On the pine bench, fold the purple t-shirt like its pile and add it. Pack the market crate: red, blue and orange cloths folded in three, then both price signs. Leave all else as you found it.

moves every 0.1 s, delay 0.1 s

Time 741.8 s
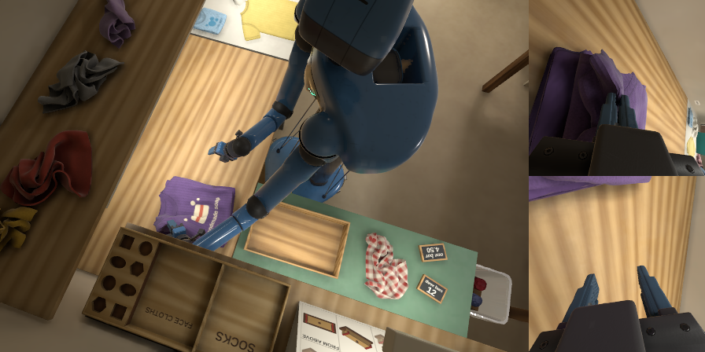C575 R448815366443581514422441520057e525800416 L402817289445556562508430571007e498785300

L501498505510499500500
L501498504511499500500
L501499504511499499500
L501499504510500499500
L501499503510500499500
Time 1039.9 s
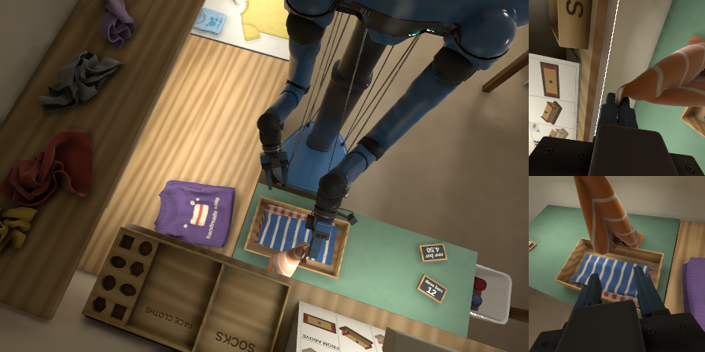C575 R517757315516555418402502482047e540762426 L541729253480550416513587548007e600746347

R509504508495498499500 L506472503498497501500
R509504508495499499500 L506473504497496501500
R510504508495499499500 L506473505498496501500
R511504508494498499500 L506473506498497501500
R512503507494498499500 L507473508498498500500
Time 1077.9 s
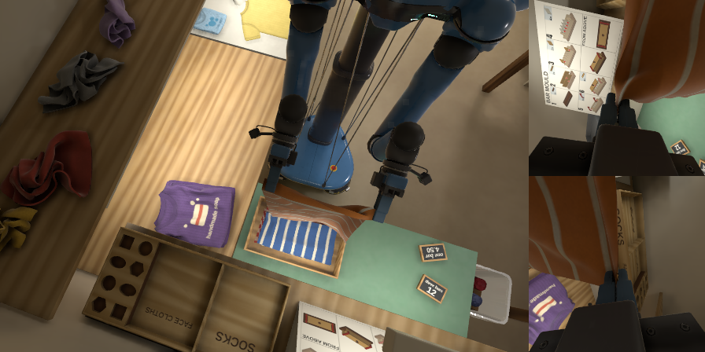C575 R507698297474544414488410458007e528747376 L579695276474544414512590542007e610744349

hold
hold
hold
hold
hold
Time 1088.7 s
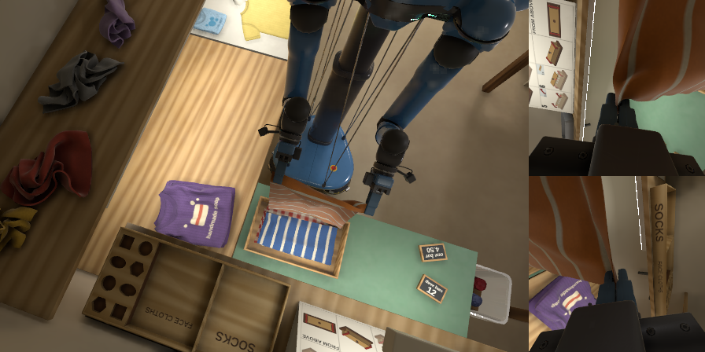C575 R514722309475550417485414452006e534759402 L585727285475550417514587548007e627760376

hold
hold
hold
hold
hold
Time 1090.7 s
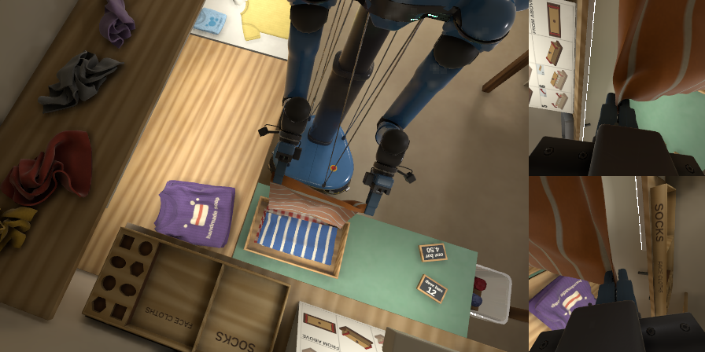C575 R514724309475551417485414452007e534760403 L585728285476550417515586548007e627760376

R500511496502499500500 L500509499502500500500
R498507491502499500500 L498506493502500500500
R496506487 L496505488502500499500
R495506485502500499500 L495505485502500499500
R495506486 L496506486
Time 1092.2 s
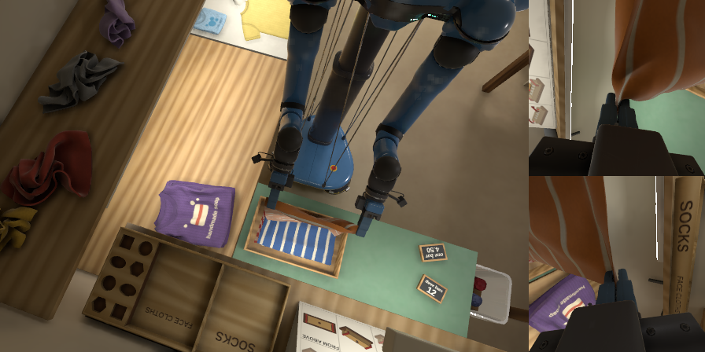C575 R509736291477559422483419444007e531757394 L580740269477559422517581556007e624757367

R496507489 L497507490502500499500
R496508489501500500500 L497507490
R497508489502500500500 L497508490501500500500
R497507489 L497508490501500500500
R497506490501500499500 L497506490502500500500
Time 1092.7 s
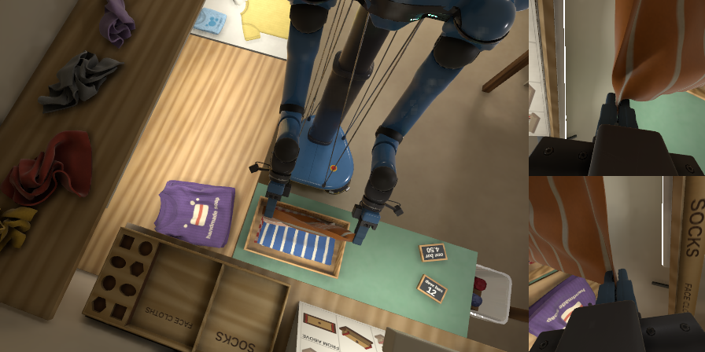C575 R507741284477561424483421442007e530755390 L579744263477561424518579558007e623756364

R498504494 L498503494
R500501498500500500500
L500500501
hold
hold
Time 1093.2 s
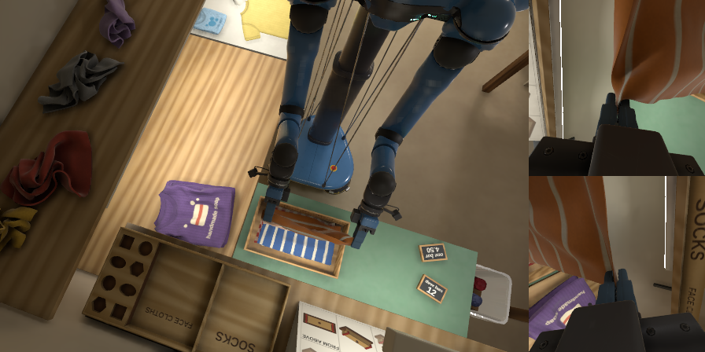C575 R506742282477561424482421441007e530755389 L578745261477562425518579559007e622755363

hold
hold
hold
hold
hold
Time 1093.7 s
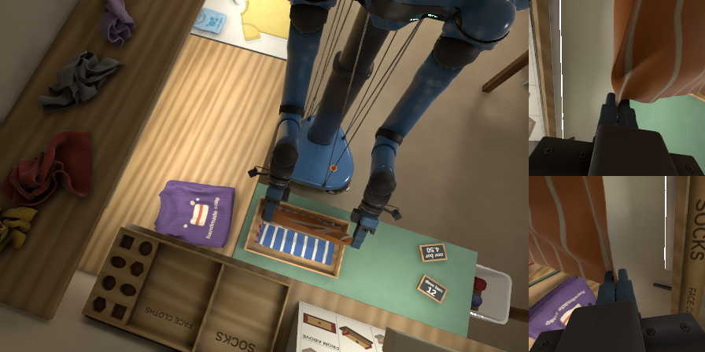C575 R506742282477561424482421441007e530755389 L578745261477562425518579559007e622755363

hold
hold
hold
hold
hold
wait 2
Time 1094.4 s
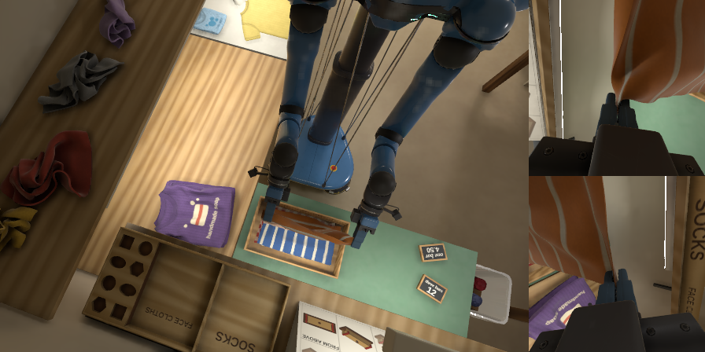C575 R506742282477561424482421441007e530755389 L578745261477562425518579559007e622755363

hold
R497504492501500500500 L498504491
R494508482 L495508482501500499500
R494510478502500499500 L494510479502500499500
R494511480502500499500 L494510479
R494510482502500500500 L494510481502500500500
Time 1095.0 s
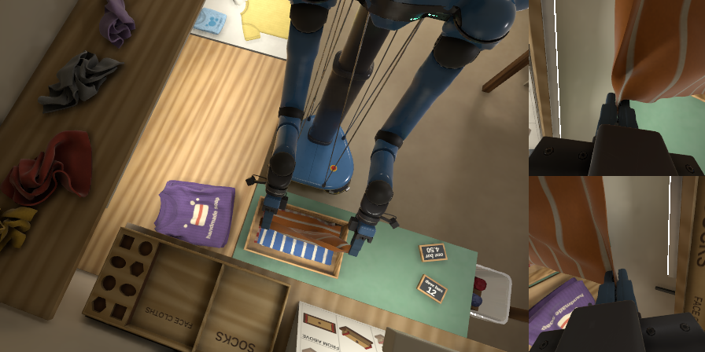C575 R504746274478564426482423439007e529752384 L576749252478563426518577561007e620752357

R495509485501500500500 L495509485
R496509488501500499500 L497508488501500499500
R497509490501500499500 L497509490501500499500
R498510493502500500500 L498509492502500500500
R498511495502500500500 L499510494502500500500
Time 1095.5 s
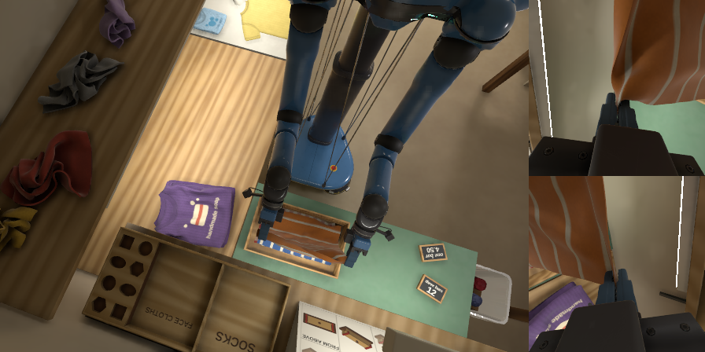C575 R502752267479566428481425437007e528749379 L573755246478566428519575563007e619749353

R499511497502500499500 L500511497502500499500
R500510500502500499500 L500511500502500499500
R501510502503500499500 L500510502503500499500
R501510503503500499500 L501510503503500499500
R501511503503500499500 L501510503503500499500
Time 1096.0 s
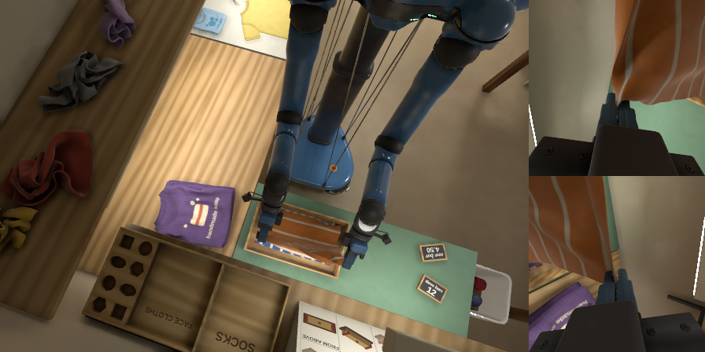C575 R502758267480570431480428433007e527749379 L573761245480570431520572566007e619749352

R501512504503500500500 L501511504503500499500
R501511504503500500500 L501511504503500499500
R501511505503500499500 L502512505503500499500
R502511506503500499500 L502512506503500499500
R502511507503500499500 L502511507503500500500
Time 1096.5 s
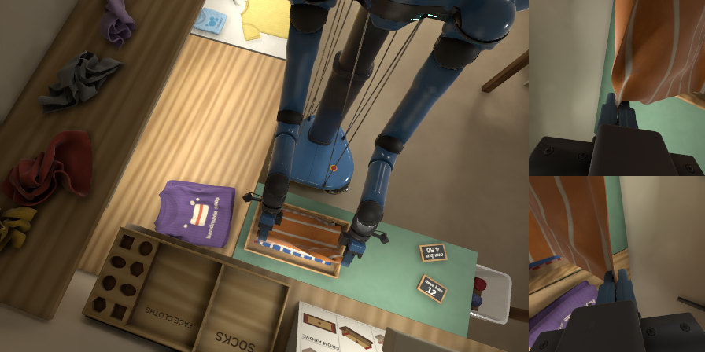C575 R502764269481574435479432429007e528750380 L574768247481574435522568570007e619750353

R503511508503500499500 L502510508503500500500
R503512509503500499500 L503511508503500499500
R503511510503500499500 L503511509503500499500
R503511511503500499500 L504512511503500499500
R503512512503500499500 L504512512503500499500
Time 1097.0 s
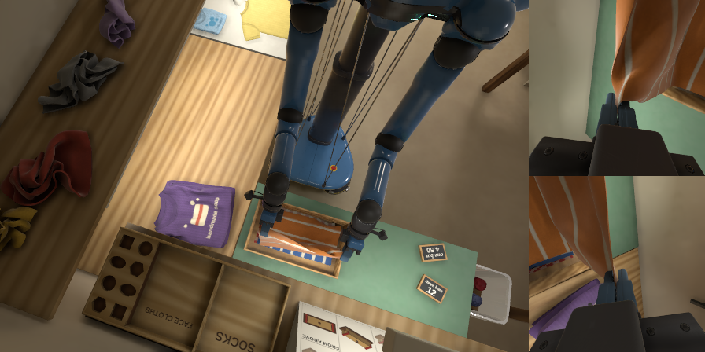C575 R504771274482578440478437425007e528752384 L576774252482577439523563574007e620752356

R504512513502500499500 L504512513503500499500
R505511514502500499500 L504511515503500499500
R505512516503500499500 L505512516502500499500
R505512517503500499500 L505512517502500499500
R505512519503500499500 L506512519503500499500
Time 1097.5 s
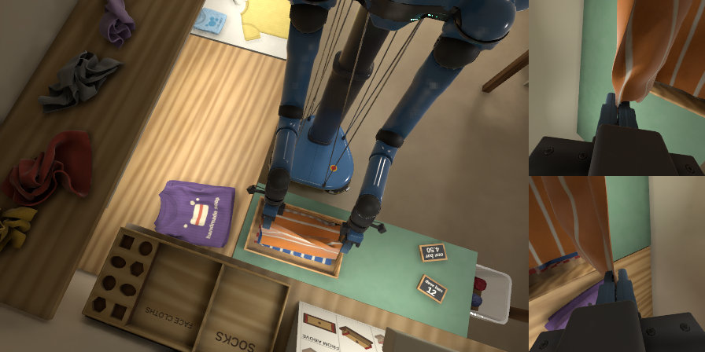C575 R506778282483581443477441423007e530755390 L578781260483581443524559577007e623755362

R506512520503500500500 L506512520503500499500
R507512521503500500500 L506513521503500499500
R507512523503500499500 L507512523503500499500
R507512525503500499500 L508512525503500499500
R508512527503500499500 L508513526503500499500
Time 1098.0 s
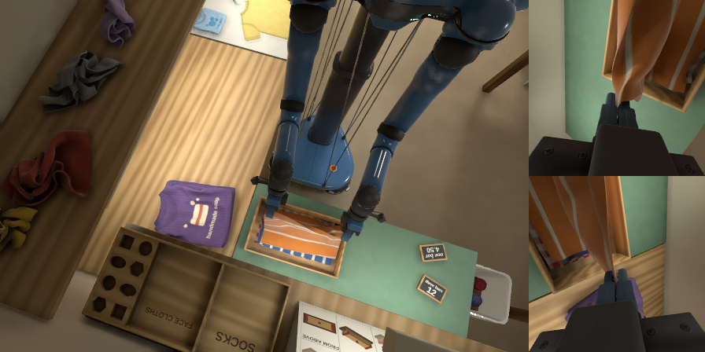C575 R510785294484584448476446419007e532759400 L582788273485584448525554580007e627759371

R509513528503500499500 L508513528503499499500
R509513530503500499500 L509513530503499499500
R509512529503500499500 L509512529503500499500
R506507518 L506507519
R501502506 L502502506501500500500
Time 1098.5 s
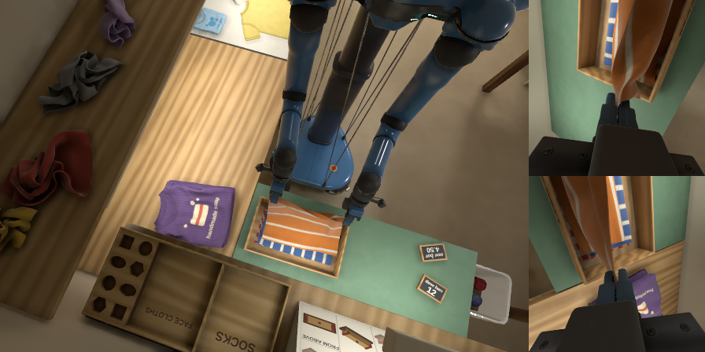C575 R514791309486586452475450417007e534762413 L586794287486586451525551583007e633762383

hold
hold
R500500499
hold
hold
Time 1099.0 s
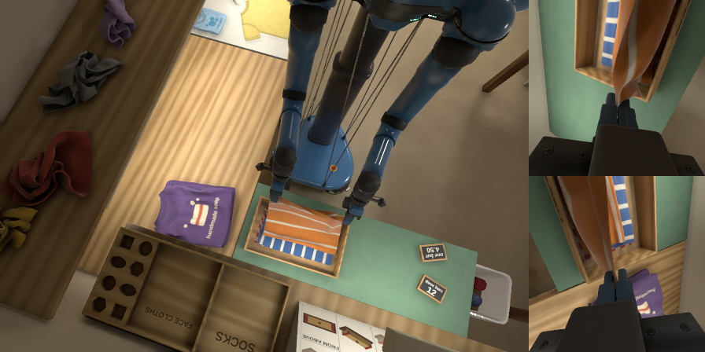C575 R514791308486587452475450417007e534762413 L586794286486587452525550583007e633762382

R501499501
hold
hold
hold
hold
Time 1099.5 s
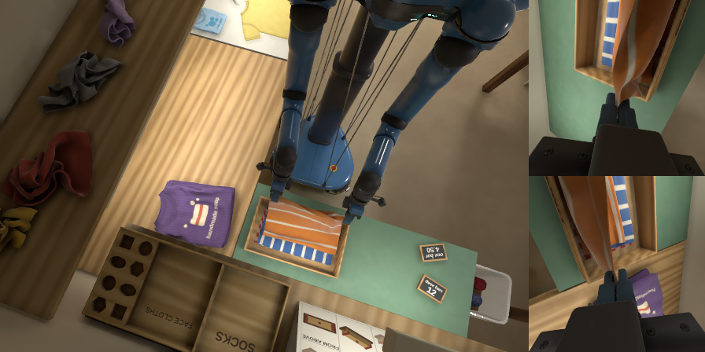C575 R514791309486587452475450417007e534762413 L586794287486587452525550583007e633762382

hold
hold
hold
hold
hold
hold
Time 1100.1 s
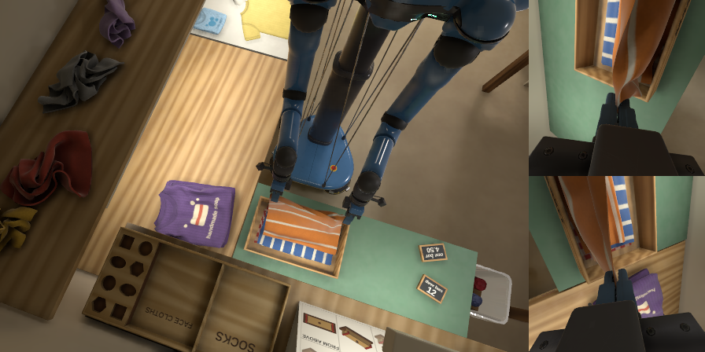C575 R514791309486587452475450417007e534762413 L586794287486587452525550583007e633762382

hold
hold
hold
hold
hold
hold
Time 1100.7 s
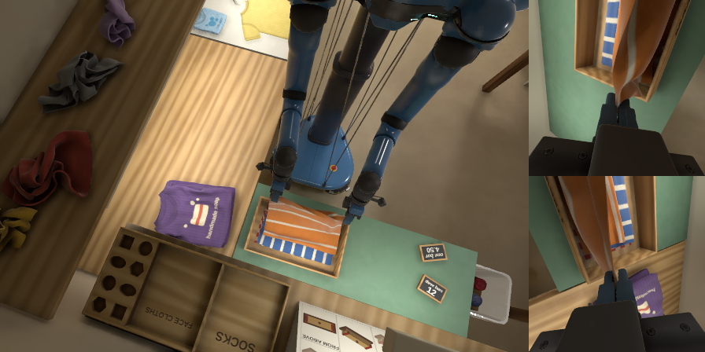C575 R514791309486587452475450417007e534762413 L586794287486587452525550583007e633762382

hold
hold
hold
hold
hold
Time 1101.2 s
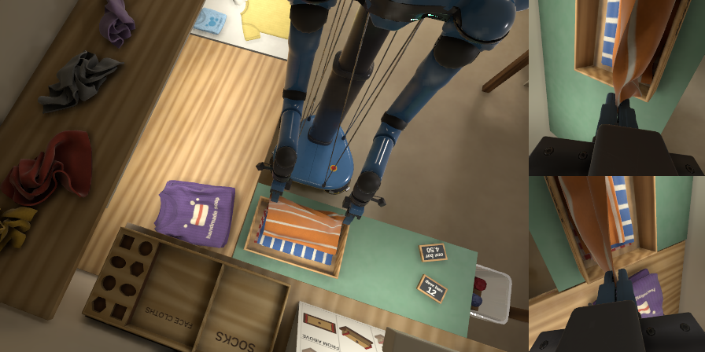C575 R514791309486587452475450417007e534762413 L586794287486587452525550583007e633762382

hold
hold
hold
hold
hold
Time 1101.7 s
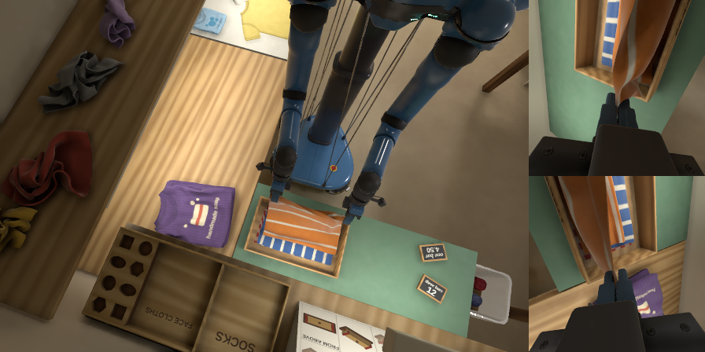C575 R514791309486587452475450417007e534762413 L586794287486587452525550583007e633762382

hold
hold
hold
hold
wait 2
R499492497499500500500 L499492497499500501500
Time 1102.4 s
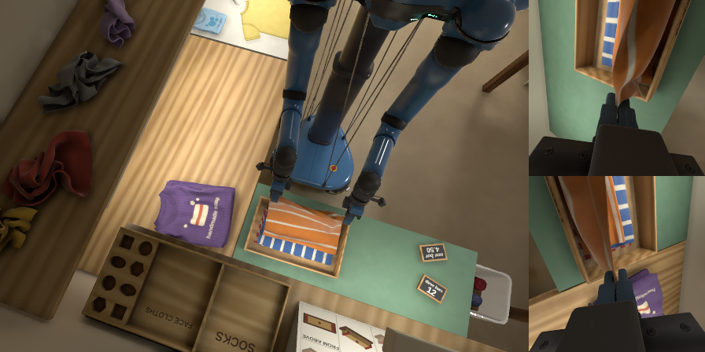C575 R514791309486587452475450417007e534762413 L586794287486587452525550583007e633762382

R498485493498500501500 L498484494498500501500
R497482491498500501500 L497481492498500501500
R497484491498500501500 L497482491498500501500
R497484491498500500500 L497483491498500501500
R497484490498500500500 L497484491498500500500
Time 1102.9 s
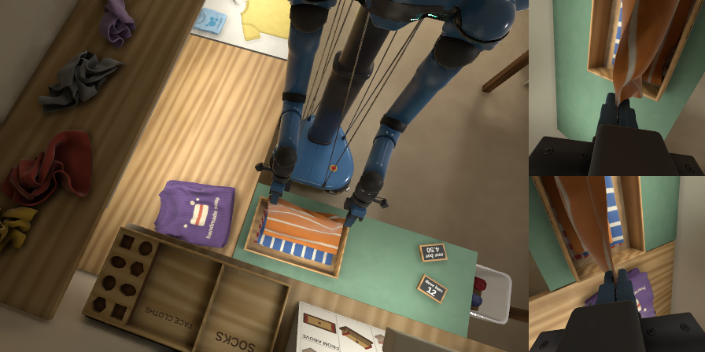C575 R513782304485585449476447419007e534761408 L585785282484584449524554581007e631761379

R497485490498500501500 L497484490498501500500
R497486489498500501500 L496484490498501501500
R497486489497500501500 L496485489498500501500
R496486488497501501500 L496486488497500501500
R496488488498501501500 L497487488497500501500
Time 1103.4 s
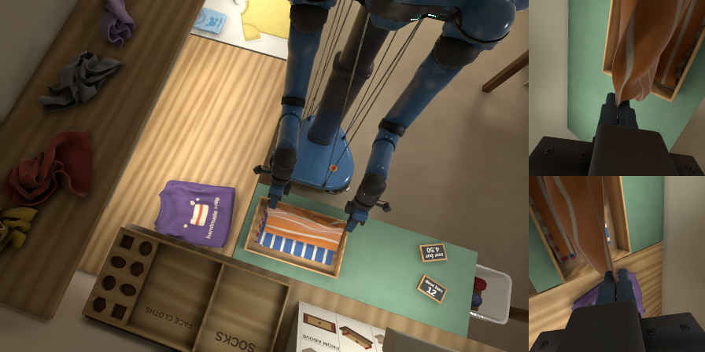C575 R511774298483582445476443422007e533759402 L583777276483582445524557578007e628759373

R496488488498500501500 L497487488
R496488487497500501500 L496488488498500501500
R496488486497500500500 L495488487497500501500
R496488486498500500500 L496488485497500501500
R496488485498500501500 L496488484498500501500
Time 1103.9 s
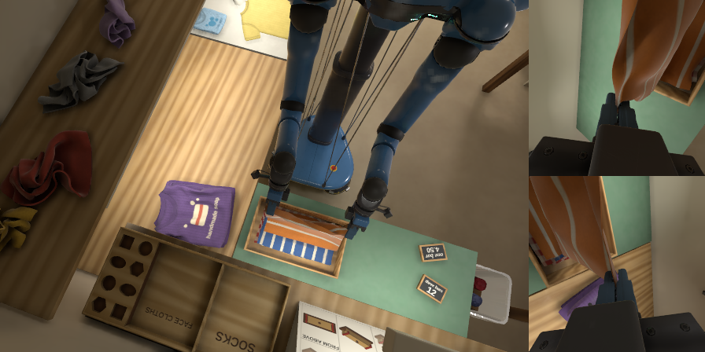C575 R509768290482579442477439424007e531757395 L580770269482579441523561576007e625757367

R495489484497500501500 L495488484498500501500
R495489484497500501500 L495489484497500501500
R495490484497500501500 L495491484497500500500
R495491483497500501500 L495491484497500500500
R495494484498500501500 L495493484497500501500
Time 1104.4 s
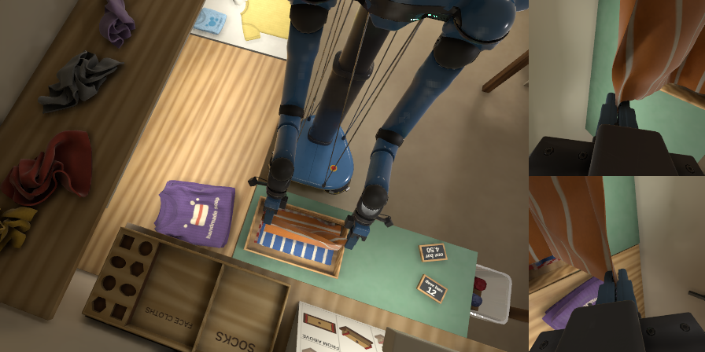C575 R506763281481576438478435427007e530754388 L578765260481576438523565573007e622754360

R495495483498500501500 L495495483
R495497483497500501500 L495498483498500501500
R494499482 L495499482498500501500
R494501482498500500500 L494500482498500501500
R494501481498500500500 L494501481498500501500
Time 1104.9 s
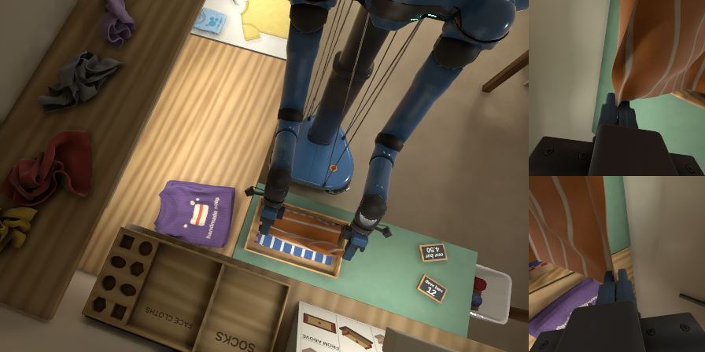C575 R503762271480573435479432430007e528751381 L575764250480573435521568570007e619750354

R494502481498500501500 L494502480498499500500
R494502481498500501500 L494502480498500500500
R494503481 L494503482498500501500
R495504483498500500500 L495504483498500501500
R496504485497500501500 L496504485498500501500
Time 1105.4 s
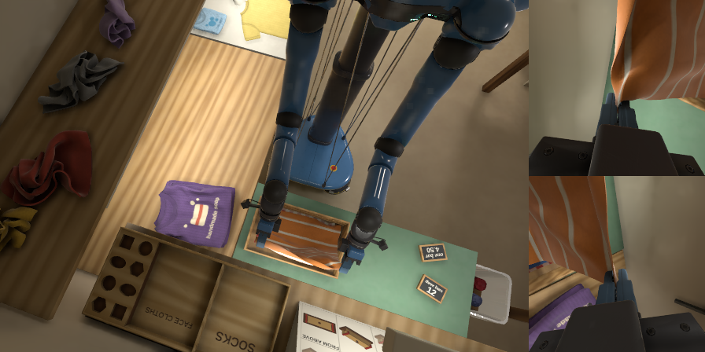C575 R500764261480571433479430432007e526746375 L571766239479571433521570568007e617746348

R496505487 L496505487498500501500
R497506490 L497507490499500500500
R497510493501500500500 L498510493
R498515494502500499500 L498514494502500500500
R499517495502500499500 L498517495502500499500
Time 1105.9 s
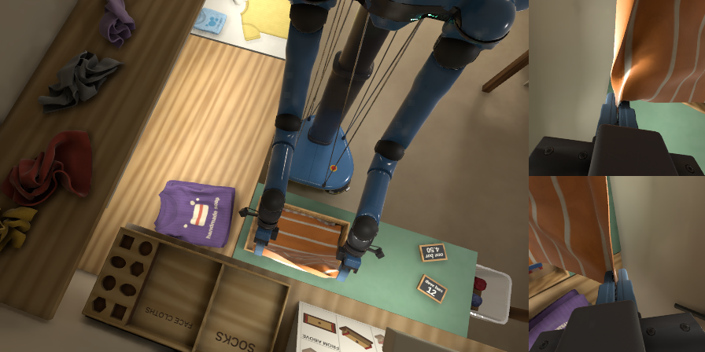C575 R498769255479571433479430432007e525743371 L570771234479571433520570568007e616743344

R500512498 L499511498501500499500
R500503500
hold
hold
hold
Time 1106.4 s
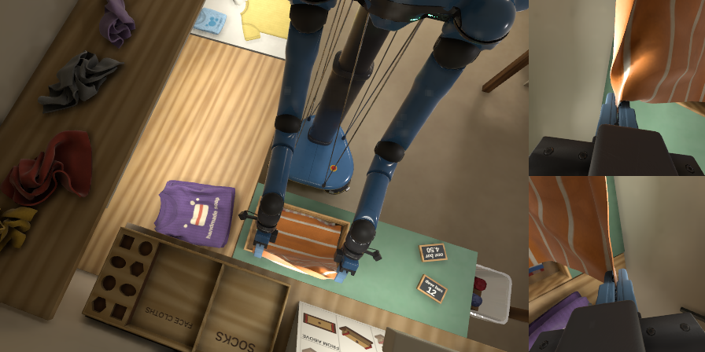C575 R498772254480572434479431431007e525743371 L569774233480572433521570569007e615743344

L500500500
hold
hold
hold
hold
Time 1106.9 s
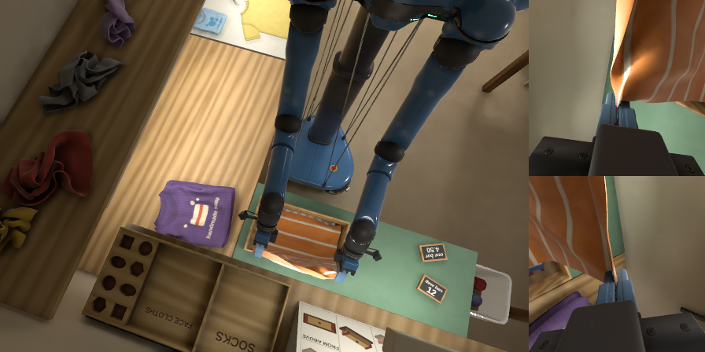C575 R498772254480572434479431431007e525743371 L569774233480572433521570569007e615743344

hold
hold
hold
hold
hold
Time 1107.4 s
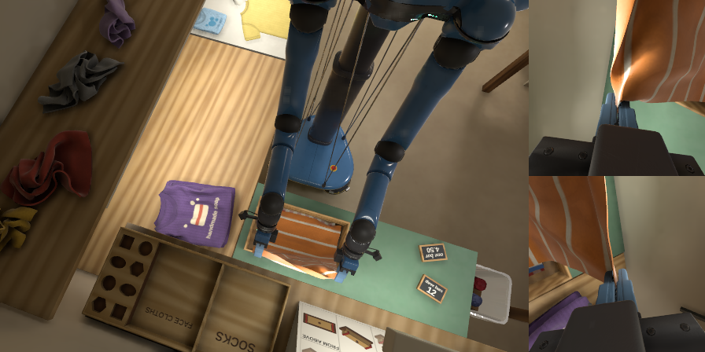C575 R498772254480572434479431431007e525743371 L569774233480572433521570569007e615743344

hold
hold
hold
hold
hold
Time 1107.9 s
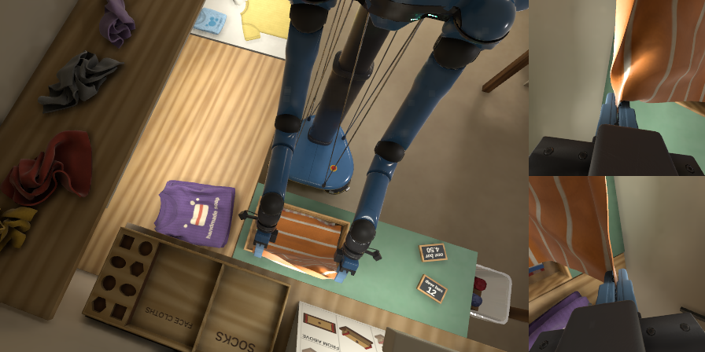C575 R498772254480572434479431431007e525743371 L569774233480572433521570569007e615743344

hold
hold
hold
hold
hold
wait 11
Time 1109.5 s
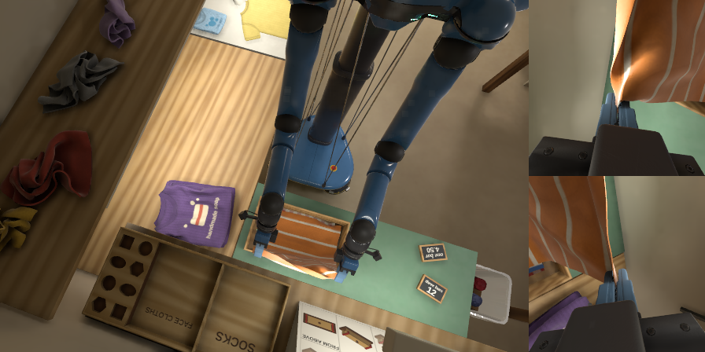C575 R498772254480572434479431431007e525743371 L569774233480572433521570569007e615743344

hold
hold
hold
hold
hold
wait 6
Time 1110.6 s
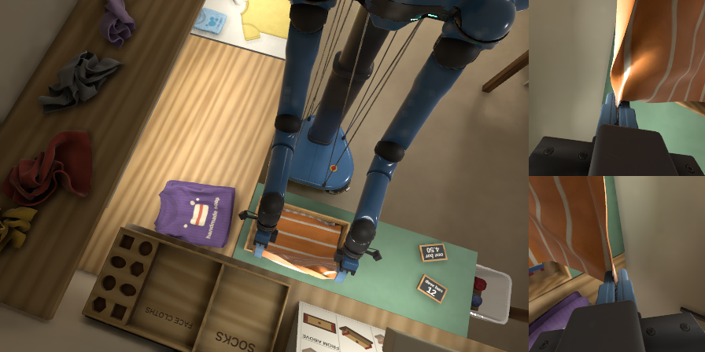C575 R498772254480572434479431431007e525743371 L569774233480572433521570569007e615743344

hold
hold
hold
hold
hold
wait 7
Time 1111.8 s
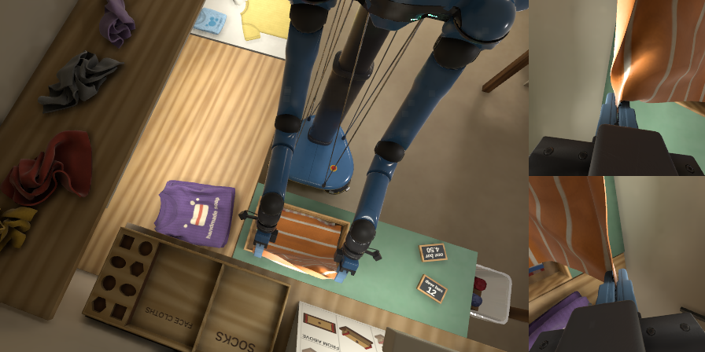C575 R498772254480572434479431431007e525743371 L569774233480572433521570569007e615743344

hold
hold
hold
hold
hold
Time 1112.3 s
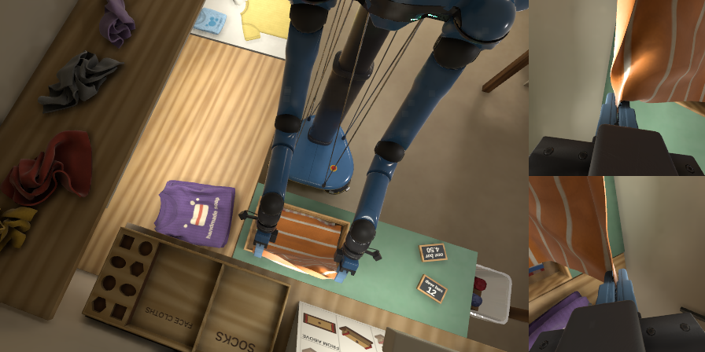C575 R498772254480572434479431431007e525743371 L569774233480572433521570569007e615743344

hold
hold
hold
hold
hold
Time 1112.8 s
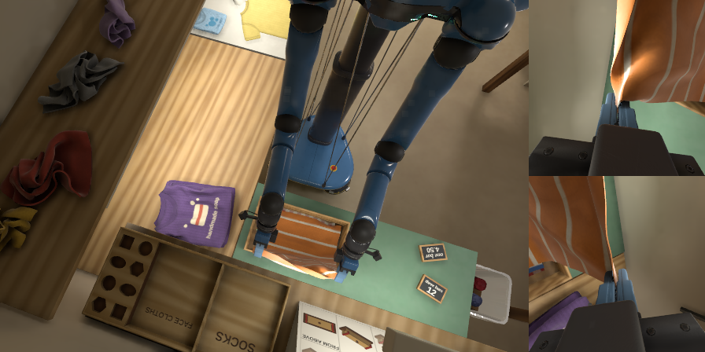C575 R498772254480572434479431431007e525743371 L569774233480572433521570569007e615743344

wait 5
R503500509501500500500 L503500509501500500500
R505500518502500499500 L506500518502500500500
R507500521 L507500521502500500500
R506499521502500500500 L507499521502500499500
R506500521502500500500 L506500520502500499500
